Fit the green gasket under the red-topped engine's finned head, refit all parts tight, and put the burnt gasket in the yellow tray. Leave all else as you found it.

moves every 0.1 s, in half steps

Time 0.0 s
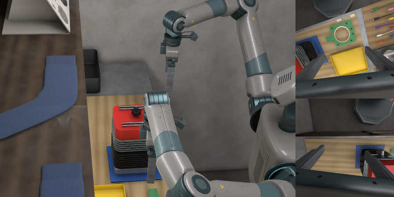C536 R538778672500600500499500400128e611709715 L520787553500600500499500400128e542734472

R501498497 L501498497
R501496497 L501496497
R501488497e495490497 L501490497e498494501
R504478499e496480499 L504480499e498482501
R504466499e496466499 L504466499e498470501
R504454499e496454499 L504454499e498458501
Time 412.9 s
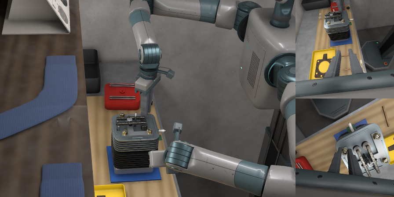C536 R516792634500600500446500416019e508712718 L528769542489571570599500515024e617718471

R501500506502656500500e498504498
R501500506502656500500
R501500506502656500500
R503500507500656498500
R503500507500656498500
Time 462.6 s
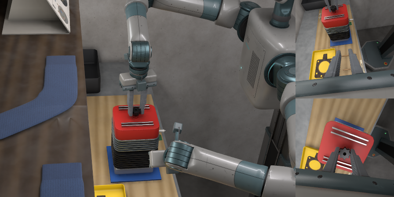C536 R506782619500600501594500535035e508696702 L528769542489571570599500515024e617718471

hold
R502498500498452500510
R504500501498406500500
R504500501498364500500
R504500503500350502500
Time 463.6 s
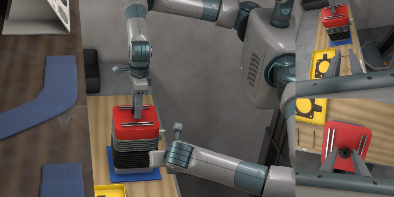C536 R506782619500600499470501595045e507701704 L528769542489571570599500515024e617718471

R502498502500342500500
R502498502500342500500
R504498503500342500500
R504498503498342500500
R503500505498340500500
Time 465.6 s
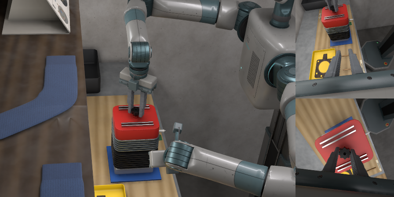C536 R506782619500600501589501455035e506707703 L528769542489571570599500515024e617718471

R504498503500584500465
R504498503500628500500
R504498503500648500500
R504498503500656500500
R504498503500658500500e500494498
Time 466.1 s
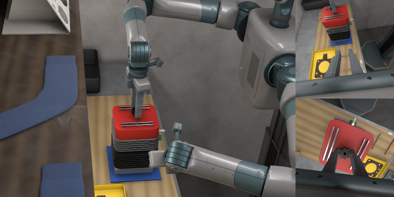C536 R506782619501600501526501403035e506706704 L528769542489571570599500515024e617719471

R504498503500658500500
R504498503500658500500
R504498503500658500500
R504498503500658500500
R504498503500658500500e501490496
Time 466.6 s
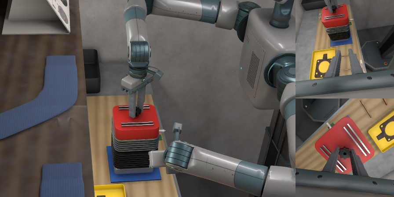C536 R506782619501600500429500430035e507705704 L528769542489571570599500515024e617719471

R504498503500658500500
R504498503500658500500
R504500503500660498500
R504500503500660498500
R504500503500660498500e501488496
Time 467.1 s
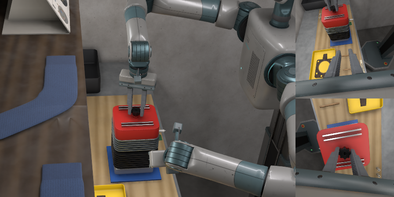C536 R506782619500600499401500517035e507703704 L528769542489571570599500515024e617719471

R504500503500658498500
R504500503500658498500
R504500503500658498500
R504500503500658498500
R504500503500658498500
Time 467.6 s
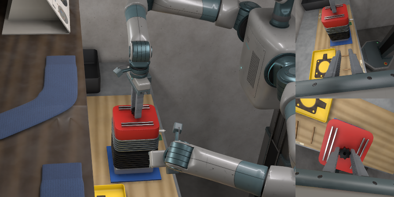C536 R506782619499600499476500597035e507700704 L528769542489571570599500515024e617718471

R504500503500658498500
R504500503500660500500e501488494
R504500503500660500500
R504500503500660500500
R504500503500650500500
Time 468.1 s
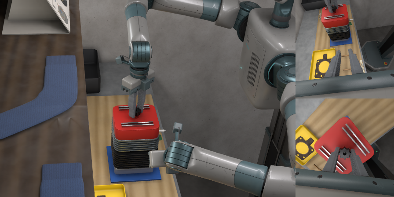C536 R506782619499600500573501568035e507698703 L528769542489571570599500515024e617718471

R504500503500612500500
hold
hold
R504498503500510500500
hold
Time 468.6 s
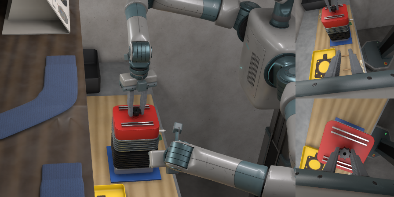C536 R506782619499600501593501536035e507697702 L528769542489571570599500515024e617718471

hold
hold
R504498503500452500510
R504498503500404500500e498510498
R502498502500364500500
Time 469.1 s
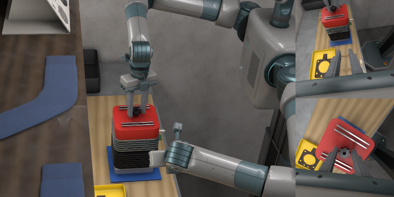C536 R506782619499600501581500559045e507698702 L528769542489571570599500515024e617718471

R500500502500350500500
R500500502498344500500
R500498502498342500500e499510504
R502498502498342500500
R504498503500342500500
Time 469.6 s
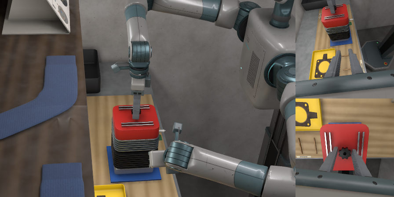C536 R506782619500600499490501600045e507700703 L528769542489571570599500515024e617719471

R504498503500342500500
R502498502500342500500
R502498502498342500500
R501498504498342500500e498514498
R501498504498342500500
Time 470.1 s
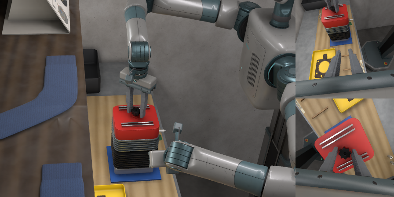C536 R506782619501600500409501541045e507703704 L528769542489571570599500515024e617719471

R504498503498340500500
R504500503498340500500
R504500503498342500500e499510494
R502500502500342500500
R502498502500342502500
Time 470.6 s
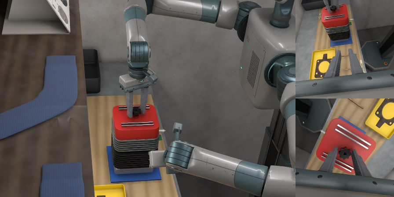C536 R506782619501600500420501440045e507705704 L528769542489571570599500515024e617718471

R504498503500342502500
R504498503498342500500
R501498504500342500500e499508494
R501498504500342500500
R501498504500340500500
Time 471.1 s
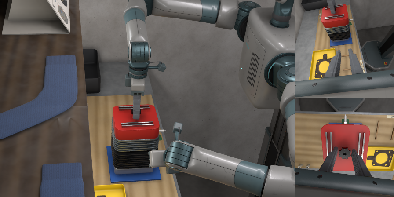C536 R506782619501600501512501401045e506706704 L528769542489571570599500515024e617718471

R502498502500340500500
R502498502500342500500e500502498
R502498502500350500500
R502498502500388500500
R502498502500442500460
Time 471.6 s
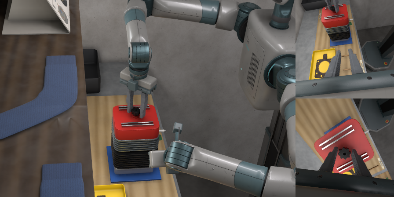C536 R506782619500600501588501453042e507707703 L528769542489571570599500515024e617719471

R502498502500518500460
R504498503500584500465
R504498503500628500500
R504498503500648500500
R504498503500656500500e500492500
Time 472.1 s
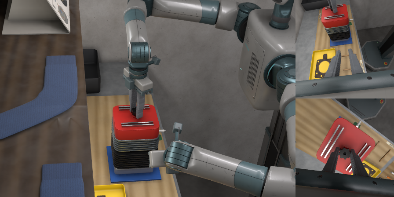C536 R506782619501600501546501411035e507707703 L528769542489571570599500515024e617719471

R504498503500658500500
R504498503500658500500
R504498503500658500500
R504498503500658500500
R504498503500658500500
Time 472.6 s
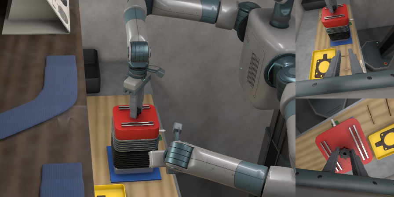C536 R506782619501600500446500416035e507705704 L528769542489571570599500515024e617719471

R504498503502658500500e500490498
R504498503502658500500
R504498503502658500500
R504498503500658500500
R504498503500658498500
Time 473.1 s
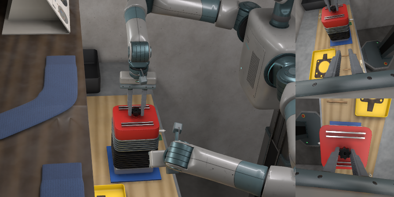C536 R506782619500600499400500505035e507704704 L528769542489571570599500515024e617719471

R504498503500658498500e501490496
R504498503500658498500
R504498503500658498500
R504498503500660498500
R504498503500660498500
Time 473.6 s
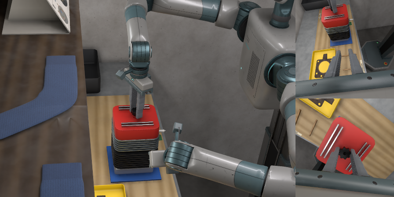C536 R506782619499600499456500590035e507701704 L528769542489571570599500515024e617719471

R504500503500660500500
R504500503500658500500e501488494
R504500503500658500500
R504500503500658500500
R504500503500658500500
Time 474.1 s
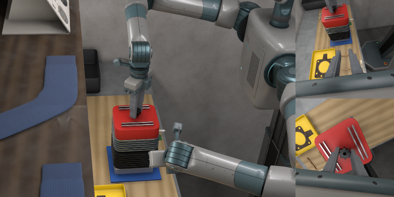C536 R506783619499600500556501583035e507699703 L528769542489571570599500515024e617719471

R504500503500650500500
R504498503500612500500
R504498503500566500500
hold
hold
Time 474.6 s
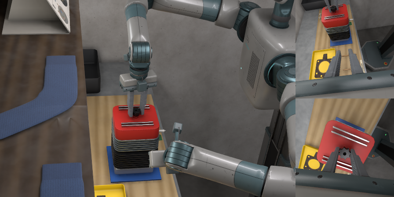C536 R506783619499600501593501537035e507698703 L528769542489571570599500515024e617719471

hold
hold
R504498503500452500510
R504498503500404500509e498508498
R504498503500364500500
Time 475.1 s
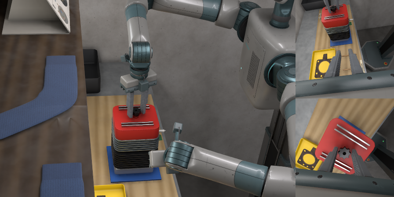C536 R506782619499600500580500560044e507698703 L528769542489571570599500515024e617719471

R502498502500348500500
R500500502500342500500
R500500502498340500500e499510504
R500500502498340500500
R502498502498340500500
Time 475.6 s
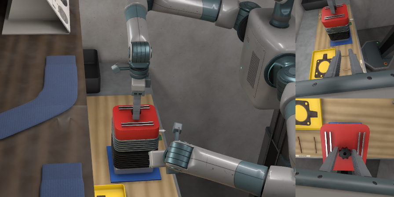C536 R506783619500600499488501599044e507700703 L528769542489571570599500515024e617719471

R504498503500340500500
R504498503500340500500
R502498502500340500500
R502498502498340500500
R501498504498338500500e498512498
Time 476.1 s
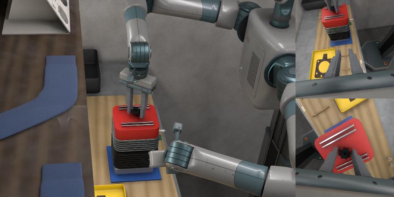C536 R506783619501600500407501537044e507703704 L528769542489571570599500515024e617719471

R504498503498338500500
R504498503498338500500
R504500503498340500500
R502498502500340500500e499510494
R501498504500340500500
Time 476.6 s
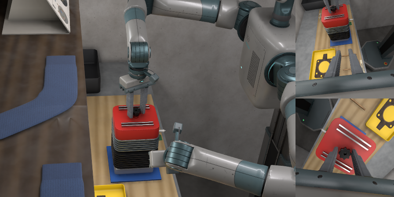C536 R506783619501600500423501436044e507705704 L528769542489571570599500515024e617718471

R502498502500340502500
R502498502498340500500e499506494
R504498503498340500500
R501498504500346500500
R501500504500386500500
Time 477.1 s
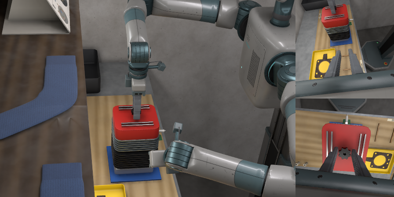C536 R506783619501600501518501402044e506706704 L528769542489571570599500515024e617718471

R502498502500440500460
R502498502500516500460
R504498503500576500465
R504498503500618500500e501496496
R504498503500636500500
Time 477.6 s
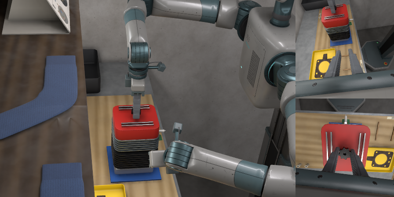C536 R506783619501600500495501400035e506706704 L528769542489571570599500515024e617718471

R504498503500644500500
R504498503500646500500
R504498503502646500500e500492498
R504498503502646500500
R504498503502646500500
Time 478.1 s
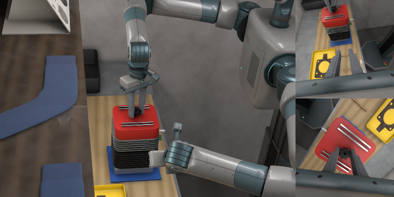C536 R506783619501600499415500448035e507705704 L528769542489571570599500515024e617718471

R504498503502646500500
R504498503502646498500e500490498
R504498503500646498500
R504498503500646498500
R504498503500642498500
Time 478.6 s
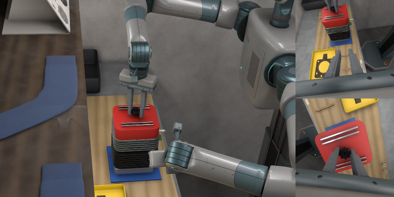C536 R506783619500600499409500541035e507703704 L528769542489571570599500515024e617718471

R504498503500618498500
R504498503500590498500
R504498503500566498500
R504498503500556498500
R504498503500552498500
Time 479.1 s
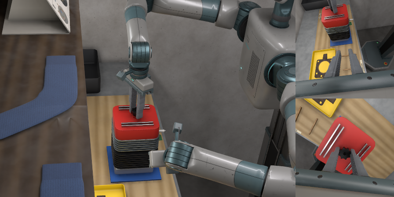C536 R506783619499600499445500584035e507702704 L528769542489571570599500515024e617718471

R504498503500550500500
R504498503500550500500
R504498503500548500500e500494498
R504498503500548500500
R504498503500548500500
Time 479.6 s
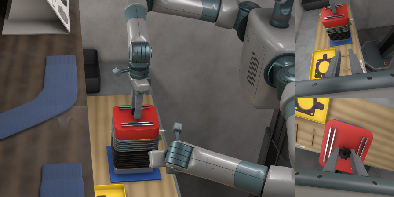C536 R506783619499600500475500597035e507701704 L528769542489571570599500515024e617718471

R504498503500550500500
R504498503500550500500
R504498503500550500500
R504498503500550500500
R504498503500550500500
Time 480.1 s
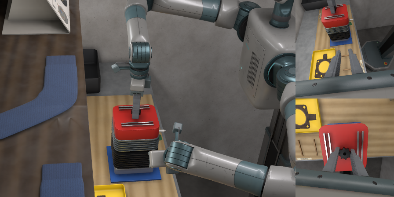C536 R506783619499600500505500600035e507701703 L528769542489571570599500515024e617718471

R504498503500550500500
R504498503498550500500
R502498502500498500500
hold
hold
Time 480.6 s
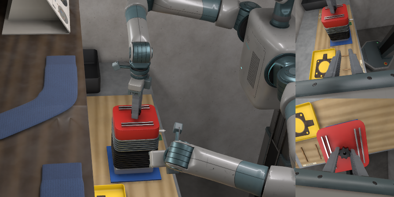C536 R506783619499600500520500598035e507701703 L528769542489571570599500515024e617718471

hold
hold
R501498504500518500500
R501498504500534500500
R501498504500536500500
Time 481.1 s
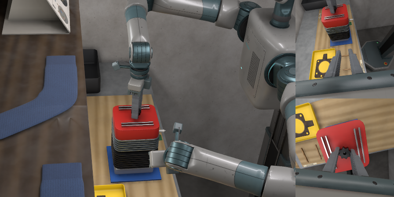C536 R506783619499600500526500596035e507701703 L528769542489571570599500515024e617718471

hold
hold
hold
hold
hold
R502498502500504500511
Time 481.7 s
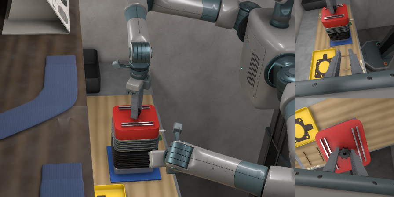C536 R506783619499600500533500595035e507701703 L528769542489571570599500515024e617718471

hold
hold
R502498502
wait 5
R504498501
hold
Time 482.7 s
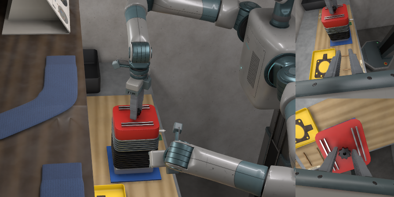C536 R506783619499600500534500594046e507701703 L528769542489571570599500515024e617718471

hold
hold
hold
R502480502
R501460504
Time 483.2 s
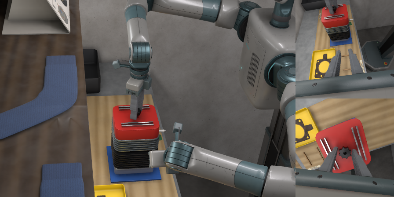C536 R506782619499600500534500594046e507701703 L528769542489571570599500515024e617718471

R504434513
R508422529
R517424559
R524436591e519458586
R533454625
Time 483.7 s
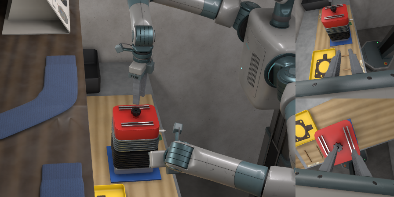C536 R508769627499600500534500594046e509693710 L528769542489571570599500515024e617718471

R538470646500500500500
R543482656
R542486660
R542488660
R542488660e576504651
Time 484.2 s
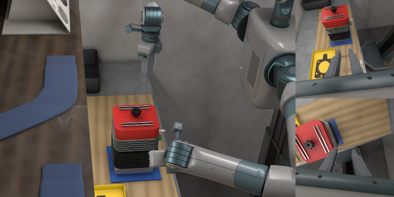C536 R515765657498600499534501594046e518691739 L528769542489571570599500515024e617718471

R541490652
R539492640
R531492612
R524494583
R514496551
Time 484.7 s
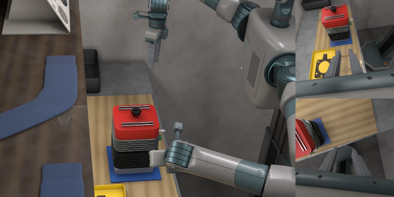C536 R522764680499600499534501594046e533693764 L528769542489571570599500515024e617719471

hold
hold
hold
hold
hold
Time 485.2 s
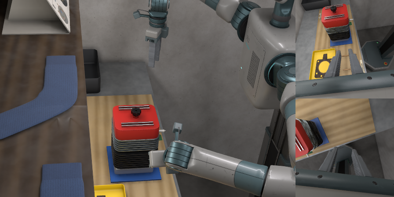C536 R522764682499600500534500594046e535693766 L528769542489571570599500515024e617719471

hold
hold
hold
hold
hold
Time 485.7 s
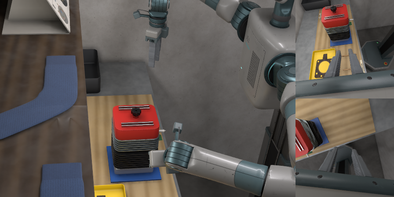C536 R522764682499600500534500594046e535693766 L528769542489571570599500515024e617719471

done
